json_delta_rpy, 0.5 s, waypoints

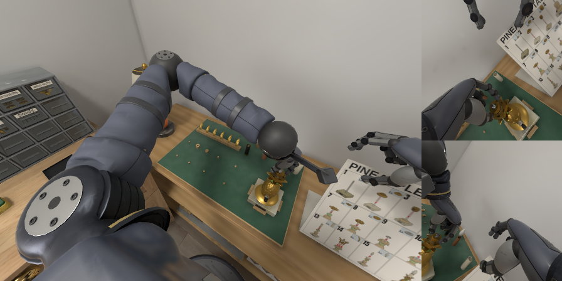R 504 -95 326, 36 36 -86, 62 61 50, 59, tips 15 10 125, 24 83 125, 7 84 125, -10 40 66, -22 39 59. L 459 45 209, 0 0 -100, -98 21 0, 5, tips -2 -33 124, 33 -62 125, 7 -44 70, -10 -42 62, -21 -41 56. Base. Camera 113 51 612, 55 44 -71, 63 -78 0

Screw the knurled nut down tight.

{"right": {"position": {"x": -0.6, "y": 0.2, "z": 0.0}, "thumb": {"thumb_x": 0.1, "thumb_y": 0.6, "thumb_z": 0.0}, "index": {"index_x": -0.1, "index_y": -0.5, "index_z": 0.0}, "middle": {"middle_x": 0.0, "middle_y": -0.5, "middle_z": 0.0}, "ring": {"ring_x": 0.0, "ring_y": 0.1, "ring_z": -0.1}, "little": {"little_x": 0.2, "little_y": 0.0, "little_z": 0.0}}, "left": {"position": {"x": -0.3, "y": -0.8, "z": 0.3}, "grip": 0.13, "thumb": {"thumb_x": 19.3, "thumb_y": 2.8, "thumb_z": -1.2}, "index": {"index_x": -17.1, "index_y": -2.5, "index_z": -1.3}, "middle": {"middle_x": 0.0, "middle_y": 0.0, "middle_z": -0.8}, "ring": {"ring_x": -0.1, "ring_y": 0.0, "ring_z": -0.3}, "little": {"little_x": -0.1, "little_y": 0.0, "little_z": -0.5}}}
